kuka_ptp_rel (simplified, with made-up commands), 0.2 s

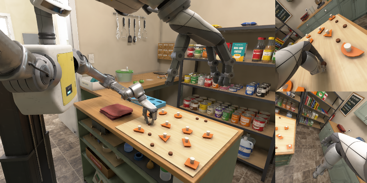R joints 1 124 13 123 101 -54 45, 532 -416 436, 0 0 -100, 100 0 0, 104, tips 9 -10 133, 25 112 135, 7 113 135, -11 113 131. L joints 28 54 -55 125 32 -55 34, 541 164 26, 3 -3 -100, -77 63 -4, 6, tips 16 -33 134, 17 -64 136, 7 -47 77, -11 -43 68. Torso joints 810. Base. Camera 363 -772 515, 10 95 -28, 99 -10 0

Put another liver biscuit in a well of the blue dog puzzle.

L: PTP_REL {A1 0.79, A2 0.64, A3 0.43, A4 1.02, A5 1.05, A6 -0.85, A7 0.33}
L: GRIP(0.0)
